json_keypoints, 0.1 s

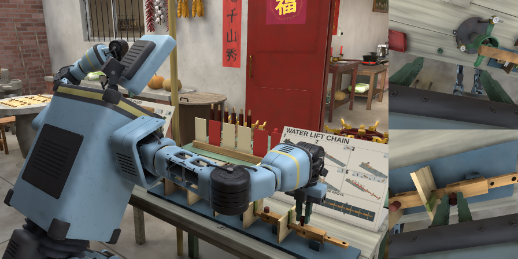R 330 -652 82, 0 0 -100, 1 -100 0, 15. L 389 270 368, 0 0 -100, 0 -100 0, 110. Base. Camera -585 -997 648, 73 62 -29, 64 -76 -2
{"right": {"points": [330.1, -652.5, 202.0, 330.3, -634.7, 82.1, 330.6, -669.9, 82.0]}, "left": {"points": [388.9, 270.1, 487.6, 388.9, 205.1, 367.7, 388.8, 335.1, 367.6]}, "base": [0.0, 0.0, 0.000]}

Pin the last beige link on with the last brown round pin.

{"right": {"points": [330.7, -651.8, 193.0, 331.1, -641.5, 73.0, 331.1, -661.5, 73.0]}, "left": {"points": [389.2, 270.2, 487.8, 389.2, 205.2, 367.8, 389.1, 335.2, 367.8]}, "base": [0.0, 0.1, 0.000]}
